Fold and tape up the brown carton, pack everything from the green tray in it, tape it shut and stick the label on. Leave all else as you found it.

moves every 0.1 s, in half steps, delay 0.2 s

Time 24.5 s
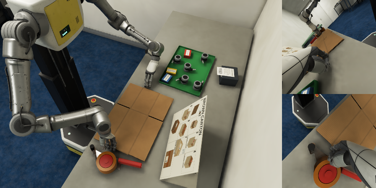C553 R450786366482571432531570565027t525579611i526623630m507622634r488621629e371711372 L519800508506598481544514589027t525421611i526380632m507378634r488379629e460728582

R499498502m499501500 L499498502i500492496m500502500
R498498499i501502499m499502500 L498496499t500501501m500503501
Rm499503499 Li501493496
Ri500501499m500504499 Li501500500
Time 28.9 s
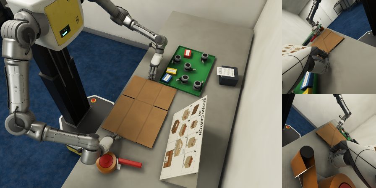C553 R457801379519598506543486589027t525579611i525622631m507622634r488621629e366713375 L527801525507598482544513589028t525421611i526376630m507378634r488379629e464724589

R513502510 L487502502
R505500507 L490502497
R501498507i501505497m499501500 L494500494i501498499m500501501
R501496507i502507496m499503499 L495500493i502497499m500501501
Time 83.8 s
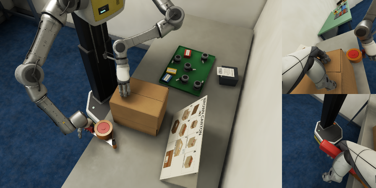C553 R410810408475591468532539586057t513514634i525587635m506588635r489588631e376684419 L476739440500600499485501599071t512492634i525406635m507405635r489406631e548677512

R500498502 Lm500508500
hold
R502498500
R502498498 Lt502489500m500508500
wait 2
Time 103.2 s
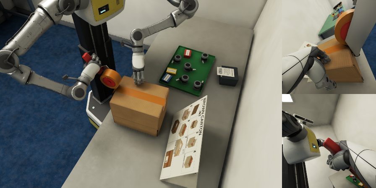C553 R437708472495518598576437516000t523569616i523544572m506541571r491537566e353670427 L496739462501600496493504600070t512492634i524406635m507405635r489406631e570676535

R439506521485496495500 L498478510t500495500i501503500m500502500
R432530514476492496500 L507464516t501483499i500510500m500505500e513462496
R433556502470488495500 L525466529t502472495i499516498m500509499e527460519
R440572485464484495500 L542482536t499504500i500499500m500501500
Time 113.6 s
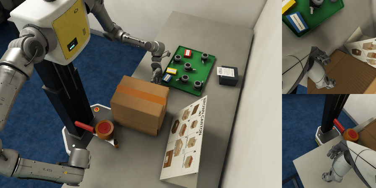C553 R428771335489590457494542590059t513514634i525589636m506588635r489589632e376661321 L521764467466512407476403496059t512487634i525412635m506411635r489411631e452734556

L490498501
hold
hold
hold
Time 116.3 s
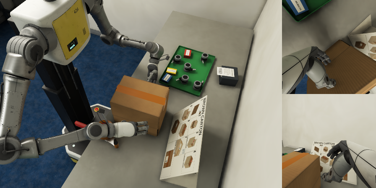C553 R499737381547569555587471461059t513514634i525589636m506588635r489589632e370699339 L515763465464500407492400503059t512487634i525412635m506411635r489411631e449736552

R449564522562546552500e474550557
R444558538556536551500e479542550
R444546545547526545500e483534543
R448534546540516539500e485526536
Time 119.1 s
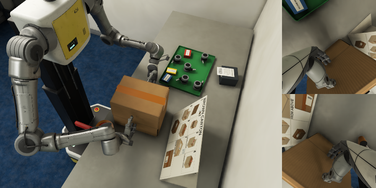C553 R490763401535500594508600497059t513514634i525589636m506588635r489589632e381718354 L515763464464500407492400503059t512487634i525412635m506411635r489411631e449736551

R506498520 L488498481
R506498520 L490498482
Rm500501500 Li500499500
R503494518 L492494486
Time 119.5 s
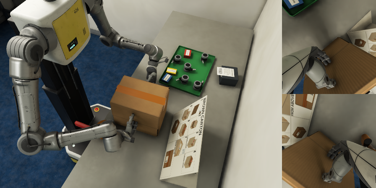C553 R492763404536501593508600496059t512513634i525588636m506588635r489589632e383720355 L513764460464500407492400503059t512487634i525412635m506412635r489411631e448737549

R503482518 L492482486
R501472517 L492470486498500499500
R501470517499500494500t500499501m500501501 L492470486496500495500
R503474518496500488500 L494474487493500489500i500499501
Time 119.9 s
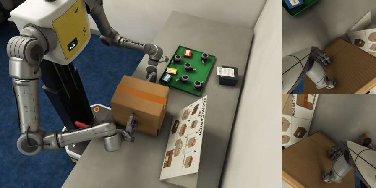C553 R492762404536501593508600496059t513514634i525589635m506588635r489589632e383719355 L513762460464500407492400503059t513486634i525412635m506411635r489411631e448737549

R503468518493498477500 L494468487490502478500t500501500
R504462517488498469500t500499500 L495462485487502471500
R504462517488500467500t500498500 L495460485485502467500
R506464518489500465500 L495462485485502467500
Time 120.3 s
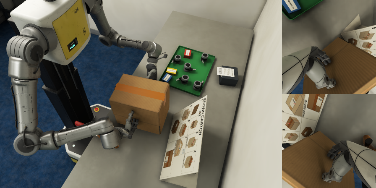C553 R492756404536501593520598492059t513514634i525589635m506588635r489589632e380719354 L514756460464501407480402507059t513486634i525411636m506411635r489411631e447737550

R506468518489500465500m500502501 L495466485485502467500t500503501
R505470515489500465500 L495472485483502466500
R504476517489500465500 L495478485483502466500i500499500
R504480517487500464500 L495480485485502467500
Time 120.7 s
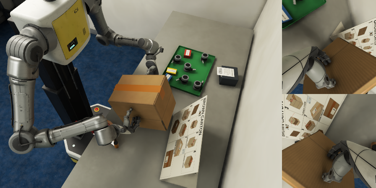C553 R493749404536501593543588482059t512513634i525588635m506588635r489589632e374719357 L515749460464501407456412516059t513486634i525411636m506411635r489411631e442737552

R504486517489500465500m500503501 L494484487485502467500
R504490517488500467500t500498500 L492490486483502466500t500503500i500498500
R504492517488502467500 L492492486483502466500e474504484
R504494517489500465500i501501500 L494494487485502467500m501500501
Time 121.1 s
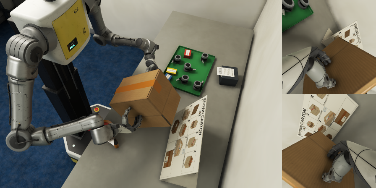C553 R493746403537501593564572474059t512513634i525588635m506588635r489589632e369721360 L515746459463500407435428525059t513486634i525412636m506411635r489411631e437737552

R501502517489500465500 L492500486485502467500
R501506517488500467500m501504501 L493506484485502467500
R501508517488500467500t500498500 L492508486485502467500t499503500i500498500
R503510518488500467500 L492508486485502467500
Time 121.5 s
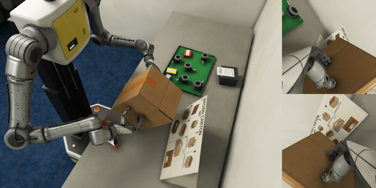C553 R493746404538501593580551467059t512513634i525588635m507588635r489589632e366722363 L516746459463500407420450532059t512487634i525412635m507412635r489411631e433737551

R503512518486500466500 L491508488483502466500
R501510517486500466500m500504501 L490508487483502466500m500499501
R501510517486500466500t500497501i500501500 L490508487485502467500
R501508517488500467500m499504501 L490508487485504467500i500497500e511504490
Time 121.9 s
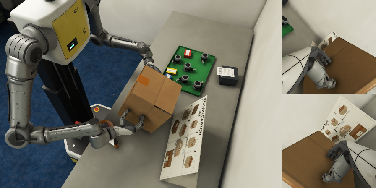C553 R493748404538501592589525463059t512513634i525588635m507588635r489589632e365723365 L516748459463500407410475536059t512487634i525412635m507412635r489411631e431737551

R502506515488496467500i500501500 L491506488483508466500e525502497
R502506515486492466500 L495504490485512467500t499503500m500499501e532504487
R502502513486486466500t500499500i500502500 L496502491485516467500t500501500i500498500e538504476
R501500510486482466500t500504499i500497500m500499500 L496500491486520466500t500498500
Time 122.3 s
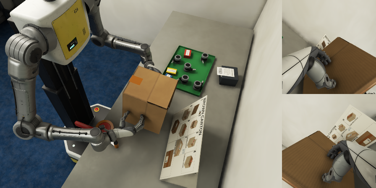C553 R493750403537501593593498463062t512511634i525588635m507589635r489589632e366731379 L516751459460501408408503540062t512489634i525411635m506411635r489411631e433738550

R501496510483482466500t501514499i500492500m500496500 L496494491487522464500
R501494510480480467500t501522497i499488500m500493500 L495492492489522465500
R500492512479480469500t500497500i500505501m500503501 L494490494489520465500i500496501
R499490509479482469500i500513502 L496490495491520464500i500495501m501499502
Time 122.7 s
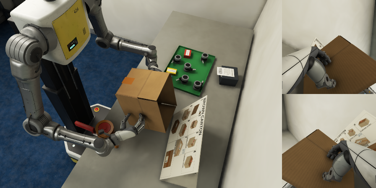C553 R493751403529504596592471473047t514520634i525581634m506585634r489589632e374735385 L517751460451504413417529548059t512488634i525413635m506411635r489411631e441738546

R498490508478482470500i501518502m501510503 L496488495493520463500
R499490509477482469500i501516501m501507502 L494490494494520461500i500494501
R498492511474484470500i501516500m501506502 L493492493495520462500
R498494511474484470500i501515500 L493494493495518462500i500493501m501496501
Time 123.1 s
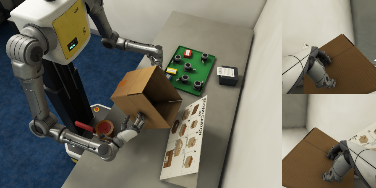C553 R492750402520514597585448490055t513514634i524583635m506588635r489589631e382735383 L517750461444513419434553554058t512487634i525414635m506413635r489411631e451738544

R497500512473484472500i501514500 L494502494496516460500i500491501m501495501
R497510512473484472500i501513500m500502502 L491510495498516461500m500494501
R495518511472486473500i501513500 L491518495499516460500i501489500
R494526513472488473500i501514500m500502502 L491524495499514460500i501488500m500494501
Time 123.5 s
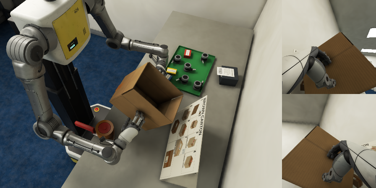C553 R491751401517528595571430508060t512513634i525587635m507591635r489589631e388734380 L518751462441527424457570557057t512487634i524415636m507414636r489411631e459737542

R494530513469488474500 L490530496499512460500m500493500
R493532512469490474500m500502501 L489534495500510458500i501487500
R493536512469492474500 L489536495502510459500i502487500m500493500
R493538512469492474500 L489536498502508459500i502486500
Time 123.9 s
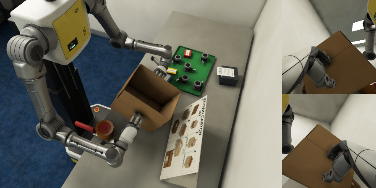C553 R490757401518543588555421528060t512513634i525588635m507589636r489589631e392734379 L517758463446542428484580558058t512487634i524415635m507413635r489411631e465735541

R492538514466494475500i501514500 L489536498501508456500m500494501
R490538513466496475500 L488536497501506456500m500494501
R490538513466496475500 L485538498502504459500i502486499
R490538513468498476500i501515499m500502500 L485538498501504461500
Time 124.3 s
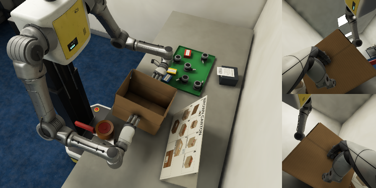C553 R488765401524556579540420545059t512513634i525588635m506589636r489589631e392733379 L517765464456556430508581559059t512487634i524413636m507411635r489411631e467735541

R493536512475500480500 L488536497501502468500
R495534511482500487500 L490532496502500478500
R498526511490500494500 L493526493503502488500
R501518510m500503500 L494518491
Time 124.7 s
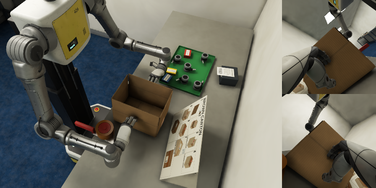C553 R486775401535567566525426562059t512513634i525588635m506588636r489589631e389734380 L516775466472566430531575558061t512487634i525411635m507411635r489411631e464735542

R503512511 L494514491m500497501
Rm500499500 L493510489503500499500i502493501
Ri502511500m500498500 L493506489i502494501m500499501
R503506514i502510500 L493504489504500498500i502494501m499500500
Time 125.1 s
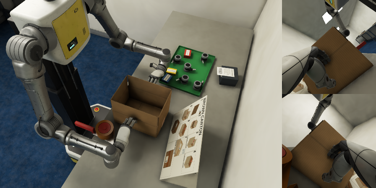C553 R486777400536567565523426564062t512513634i524592635m506591636r489589631e390734381 L516778466474566430534574558064t512487634i525407635m507408636r489411631e465735541

R503506514497500501500i502510500 Li502495500
Ri502509500 Li501495500m500501500
hold
R500500507i502508500 L494506494t500503500i501491500m500497500r500497500
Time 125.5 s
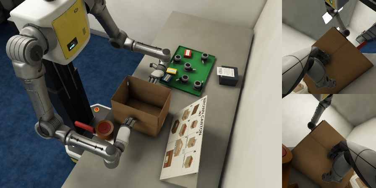C553 R486777400536567565522426563061t512513634i524591635m506589636r489589631e390734381 L516777466474566430534574558062t512487634i525409635m506409635r489411631e465735541

R485478474492500505500e478490475 L505506515t499506500i501486500m500492500r500494500
R469450436487502506500i502507500 L515500537t499509500i501482499m500488500r500491500
R462420420479502511500i500497500 L518482547504498498500t499509500i499492499m500492500r500491500
R465400427473504517500i499492500 L516468543506498499500i499502500m500497500
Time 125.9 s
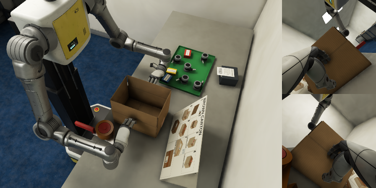C553 R484774396535569563524428566065t512513634i526598635m506589636r489589631e388734379 L517779468474567430534574558074t512491634i526399636m506404636r489406631e465735542

R469394432470504519500i498492500 L512454533506498499500i499506501
R474392432467504520500 L510446522504498500500
R475392430465504523500 L507442516504496500500
R474394432465506523500 L506440513506496501500
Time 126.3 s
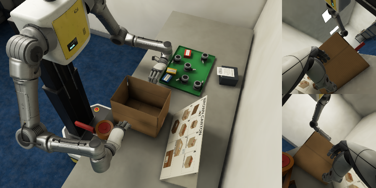C553 R477757381529583548532444576061t512513634i525591635m506589636r489589631e377726365 L520772476475569432534572561085t511499634i525397635m506399636r489399631e465734548

R474394432465506523500 L503440514506496499500
R475396433465504523500e511420422 L503440514504498500500
R474396435465504523500e518416429 L503440514504498500500
R475396433465504523500 L506440513504496500500
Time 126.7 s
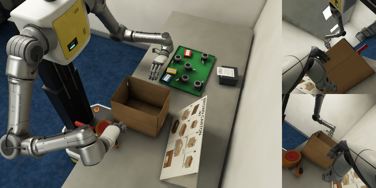C553 R471731362512597519544478587060t512513634i525589635m506589636r489589631e373710347 L522758479478573435532568566084t510499634i525399636m506399636r489399631e464732554

R475396433467504520500 L505442515504496500500
R474398432472504518500 L505442515504496500500
R472396431480502513500e504388448 L503440514504498500500
R474404435488502509500e495392459 L502444513504498500500
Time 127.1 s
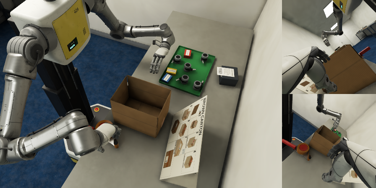C553 R465712348499600496548504588060t512513634i525589635m506589636r489589631e376690332 L523747482479575438530566569084t510499634i525399636m506399636r489399631e464730559

R485440460e498436480 L500464507
R494478487497500501500
L501500503500500500500
L501500503
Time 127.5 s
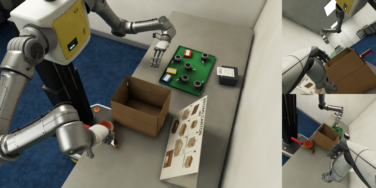C553 R460692334491599485549517586060t512513634i525589635m506589636r489589631e375670324 L524736484480577440529563572084t510499634i525399636m506399636r489399631e466728562

hold
hold
R497500505
hold
hold
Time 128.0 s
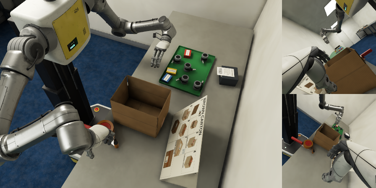C553 R461693334491598485548518586060t512513634i525589635m506589636r489589631e375670324 L524736484480578440529563572084t510499634i525399636m506399636r489399631e466728562

hold
L500498500
L501494494503502499500
L506490483509506501500e536486503
L511482471513510501500e558472510
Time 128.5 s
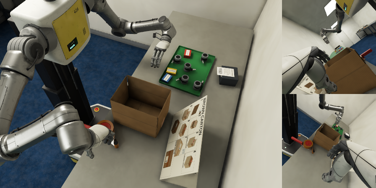C553 R460693335491598485548518586060t512513634i525589635m506589636r489589631e375670324 L524736484480578440529563572084t510499634i525399636m506399636r489399631e466728562

L518476464519512500500e576460509
L520474460527512498500e593444510
L523472463534510498500e603428512
L525474471542506497500e608410512
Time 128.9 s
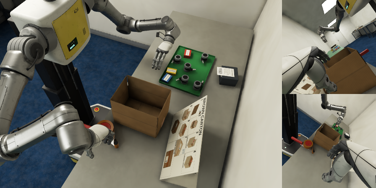C553 R460693335491598485548518586060t512513634i525589635m506589636r489589631e375670324 L527733478476583450534556576084t510499634i525399636m506399636r489399631e478723564

L532476482545500495500e608392515
L542476500548494490500e603374516
L552478523550486488500e590364518
L560476544550478488500e574354522
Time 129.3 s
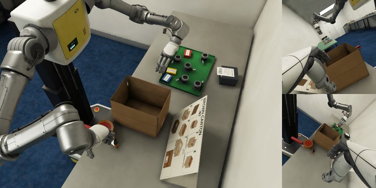C553 R460693335491598485548518586060t512513634i525589635m506589636r489589631e375670324 L533728472475595479539529587084t510499634i525399636m506399636r489399631e501703567

L569472564547470484500e554354524
L576466579544464482500e535354526
L573460592538462484500e518364528
L569456599531460484500e500380531
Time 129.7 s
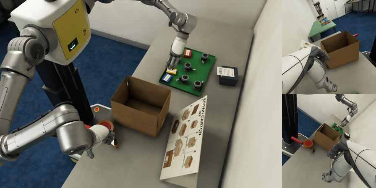C553 R461693335491598485548518586060t512513634i525589635m506589636r489589631e375670324 L547724482484598514525491596084t510499634i525399636m506399636r489399631e517672572

L562456597524460484500e492392528
L550460590518464485500e484412526
L540462581515468488500e481434523
L528468564511474490500e481450519
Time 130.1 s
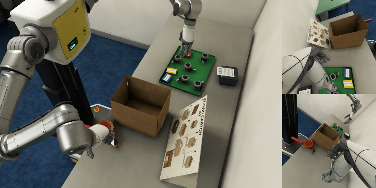C553 R460693335491598485548518586060t512513634i525589635m506589636r489589631e375670324 L562715503488594533493466594084t510499634i525399636m506399636r489399631e518644579

L517480545506482494500e489468510
L507488523502492497500
L500494507501498498500
hold
